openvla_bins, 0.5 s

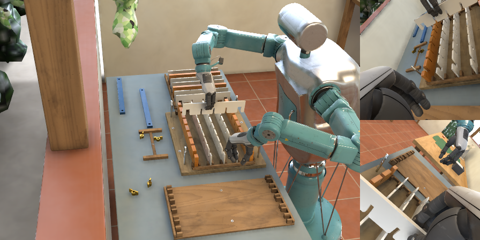R 114 -57 1809, -3 82 57, 17 56 -81, 0, tips 15 39 124, 24 53 125, 6 54 125. L 200 134 1521, -2 82 57, 76 38 -52, 16, tips 15 -31 124, 23 -62 126, 6 -62 126. Base. Camera 1933, 2 -83 -56

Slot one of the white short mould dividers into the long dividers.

140 187 66 128 128 128 0 128 128 128 128 128 128 128 128 128 128 128 128 128 128 128 42 128 128 128 128 128 128 128 128 128 128 128 128
